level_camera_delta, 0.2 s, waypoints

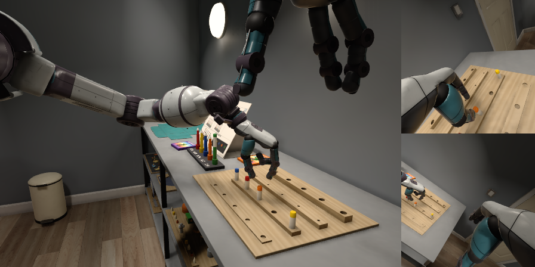R 115 10 313, 0 100 0, 93 0 37, 119, tips 21 -14 152, 30 130 154, 6 130 155. L 181 306 736, 3 100 0, -98 3 21, 16, tips 22 -32 153, 23 -84 155, 9 -54 93. Base. Camera 415, 0 23 97, 100 2 0

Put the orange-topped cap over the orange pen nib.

R500500500 L500508500500500499499t500500500i500501500m500500500 B500500500
